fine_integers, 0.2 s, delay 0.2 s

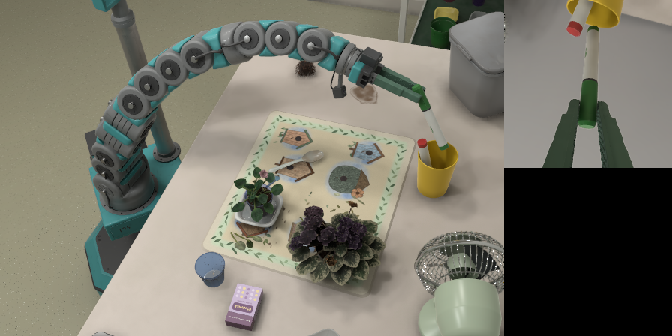R 527 655 996, 77 60 -22, -64 74 -20, 20. Camera 1307 101 1894, -63 15 -76, 35 93 -11
52655,65511,99571,-7580,16415,3280,1965

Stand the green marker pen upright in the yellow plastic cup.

52727,65556,98641,-7592,16476,3290,1361
